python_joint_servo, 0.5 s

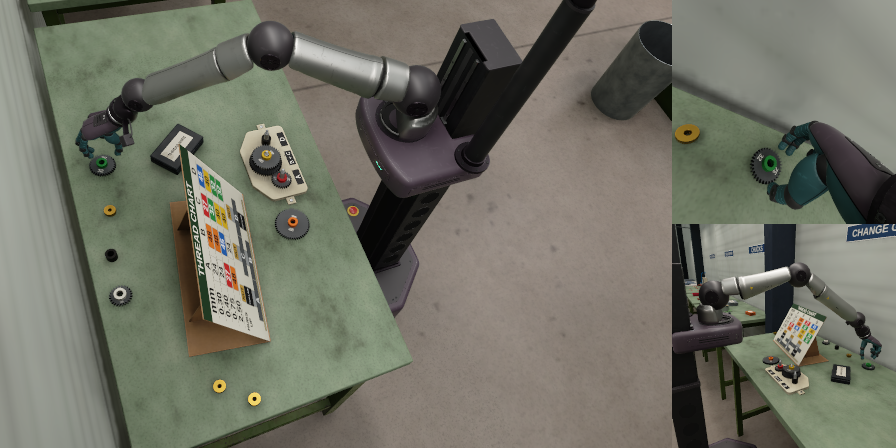R joints 22 76 2 48 7 19 -13, 762 -244 68, -1 0 -100, 96 -26 -1, 49, tips 15 15 124, 24 79 125, 7 78 125, -10 40 66, -21 39 60. Torso joints 825. Base. Camera 723 669 1335, -32 -37 -87, -91 37 18
arm.servo_j([0.383, 1.331, 0.029, 0.836, 0.128, 0.339, -0.225])
arm.gripper.move(0.049)
arm.move_thumb(0.015, 0.015, 0.124)
arm.move_index(0.024, 0.079, 0.125)
arm.move_middle(0.007, 0.078, 0.125)
arm.move_ring(-0.010, 0.040, 0.066)
arm.move_little(-0.021, 0.039, 0.060)
torso.move(0.825)
base.move(0.000, 0.000, 0.000)

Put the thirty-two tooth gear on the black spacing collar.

arm.servo_j([0.380, 1.384, 0.032, 0.757, 0.127, 0.358, -0.227])
